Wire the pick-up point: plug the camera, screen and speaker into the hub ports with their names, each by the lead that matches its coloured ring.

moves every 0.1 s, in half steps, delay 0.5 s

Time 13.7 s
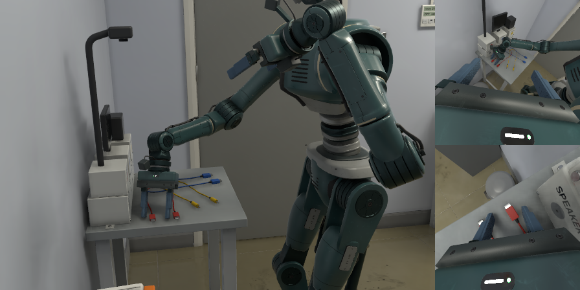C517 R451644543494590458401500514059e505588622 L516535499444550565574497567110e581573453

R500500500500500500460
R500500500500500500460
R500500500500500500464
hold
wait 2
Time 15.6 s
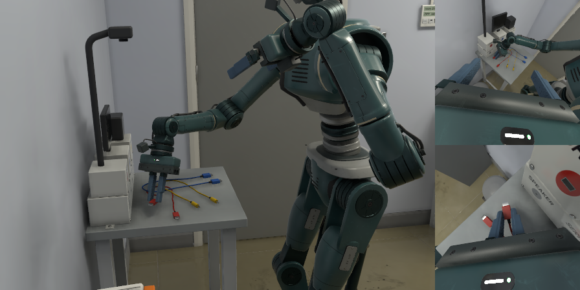C517 R450634550484590459407500537016e505589630 L516535499444550565574497567110e581573453

R490498562499534502500
R490500562499536502500
R491504561500536500500
R489504560500534500500
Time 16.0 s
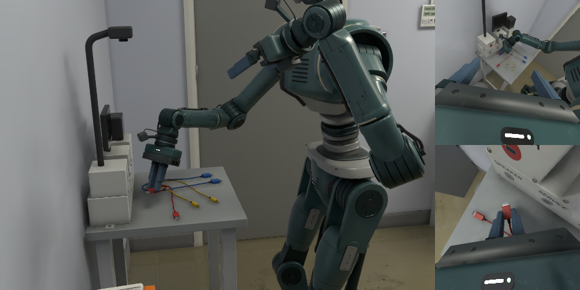C517 R448630563474590465420500560016e508592639 L516535499444550565574497567110e581573453

R490506562500534500500
R491510561500536500500
R491512561499536502500
R490512556499534502500
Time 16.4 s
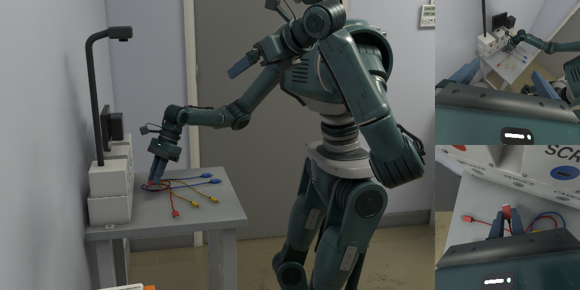C517 R445630576464589473439500579016e513595647 L516535499444550565574497567110e581573453

R488514551500530500500
R480514537502524501500
R474512520502516501500
R471506504
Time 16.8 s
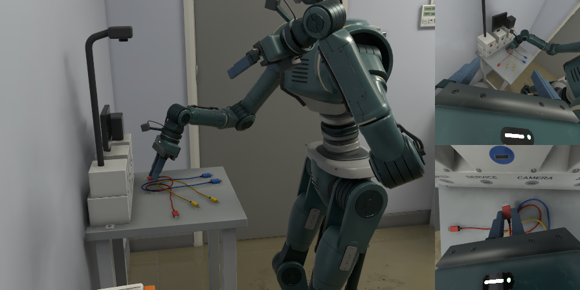C517 R443632590458589483463500593016e517597652 L516535499444550565574497567110e581573453

R475504498
R486502497
R496502499
hold
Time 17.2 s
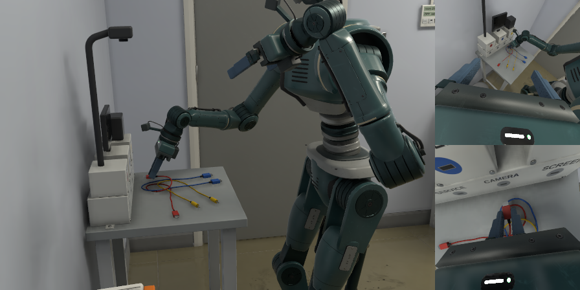C517 R440634599455589492483500598016e520598654 L516535499443550565574497567110e581573453

hold
hold
R498500499
R494500498
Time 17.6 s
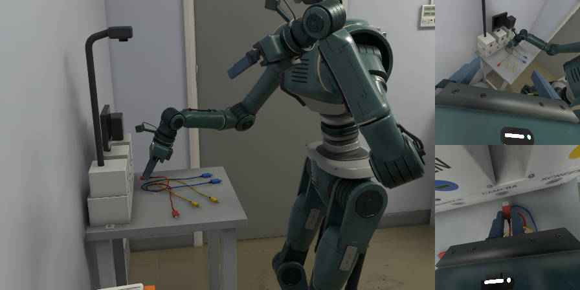C517 R435635599455589493484500599016e517597651 L516535499443550565574497567110e581573453

R491500497
R491500497
R489498496501502498500
R489498496
R491500497
R490500498
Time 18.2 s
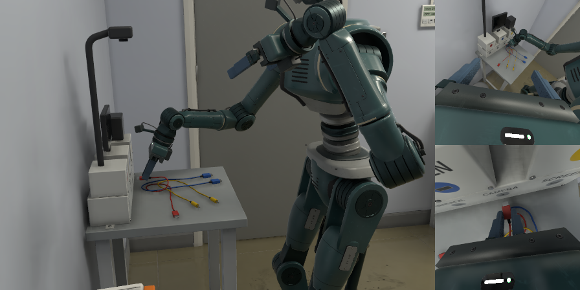C517 R435635599455589493484500599016e517597651 L516535499443550565574497567110e581573453

R488500498
R488500498
R488500498
R484500498
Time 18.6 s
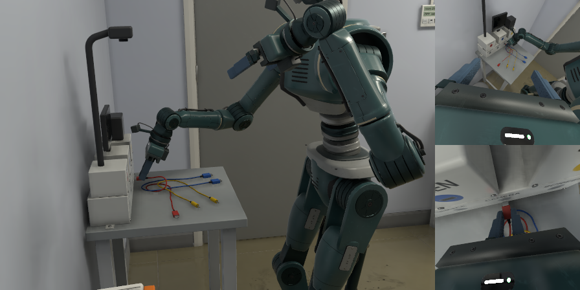C517 R432635598455589494485499599016e515596649 L516535499443550565574497567110e581573453

R480500497
R478500496
R474502497
R474502497
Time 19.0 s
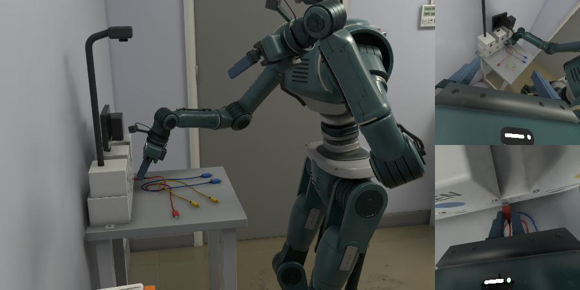C517 R431635598456590494485499599016e514595648 L516535499443550565574497567110e581573453

R498502499500500500500
R498502499499500504500
hold
R496502499
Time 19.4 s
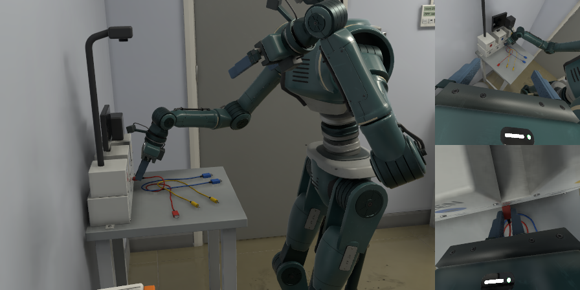C517 R429635598457590494485499599016e512594646 L516535500443550565574497567110e581573453

hold
hold
R500502500499500504500
R504502499
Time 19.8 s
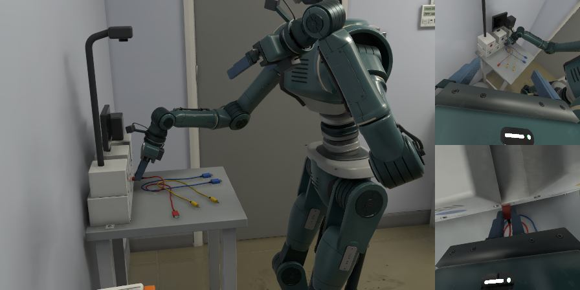C517 R429635598456590494485499599016e512594646 L516535499444550565574497567110e581573453

hold
hold
hold
R504500499501498498517
hold
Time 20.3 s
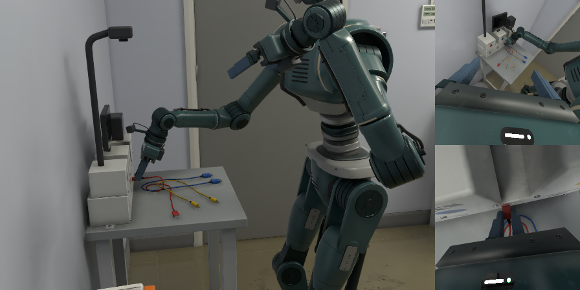C517 R429635598455589494485499599016e513595647 L516535499443550565574497567110e581573453

hold
hold
R504494501
R510480502
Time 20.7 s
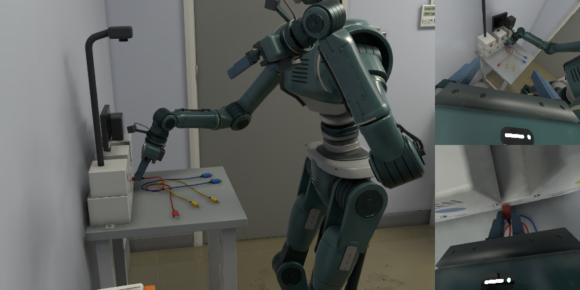C517 R429635598455589493485500599016e513595647 L516535499444550565574497567110e581573453

R516470504500494500504
R523468506500484500500
R523476506500474500500
R519488507500466500500
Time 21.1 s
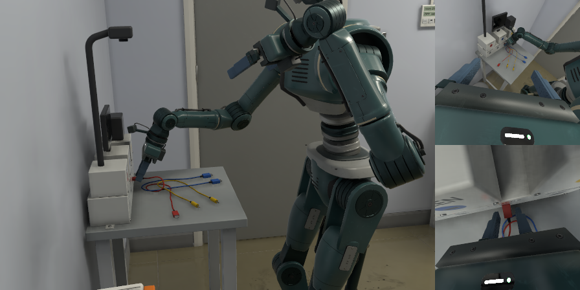C517 R430635598455589493484499599033e513595647 L516535499444550565574497567110e581573453

R515496505498464499500
R517498506500462500500
R518500504500462500500
R518500504501462498500
